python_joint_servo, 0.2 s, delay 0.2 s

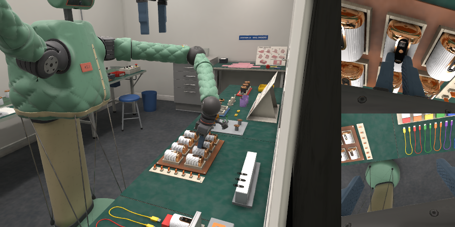R joints -19 132 31 105 129 -85 32, 675 -401 615, 0 0 -100, 0 -100 0, 110. L joints 84 27 -107 97 -85 77 -116, 707 19 72, -23 2 -97, -8 -100 0, 13. Torso joints 737. Camera 958 -1064 624, -33 89 -33, 94 34 -3
right.servo_j([-0.330, 2.296, 0.535, 1.835, 2.248, -1.480, 0.551])
right.gripper.move(0.110)
left.servo_j([1.469, 0.466, -1.866, 1.686, -1.492, 1.338, -2.025])
left.gripper.move(0.013)
torso.move(0.737)

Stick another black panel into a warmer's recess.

left.servo_j([1.471, 0.469, -1.868, 1.696, -1.508, 1.328, -2.016])
left.gripper.move(0.028)
